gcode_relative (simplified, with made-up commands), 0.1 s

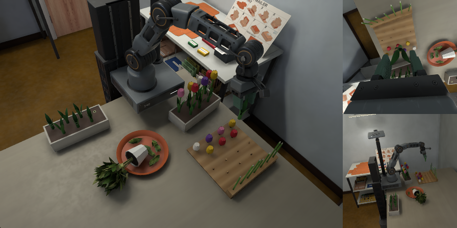R 582 121 413, 25 -2 -97, -9 -100 0, 45. Base. Camera 895 -476 1058, -49 41 -77, 59 81 5

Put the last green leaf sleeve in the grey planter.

G91 G1 X-12.1 Y-13.8 Z14.6 A0.0 B0.0 C0.0 S43.5
